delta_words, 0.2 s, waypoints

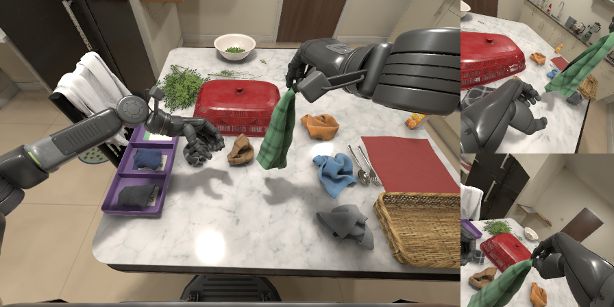R 133 247 351, -11 91 41, -23 -42 88, 0, tips 15 49 120, 23 59 126, 4 52 123, -13 51 122, -28 52 109. L -45 441 343, 64 51 -57, -55 -21 -81, 38, tips 15 -21 124, 21 -73 125, 4 -73 125, -13 -73 122, -28 -76 109. Base. Head 0 52. Camera 642, 0 80 60, 100 0 0

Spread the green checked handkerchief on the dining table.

R right 0t503519490i497481492m500496498r500500500l500500500 L right 23 up 1 away 4 tipnear 5 tipright 5 close 3t500499500i500501500m500502500r500500500l500502500 B500500500 E499499
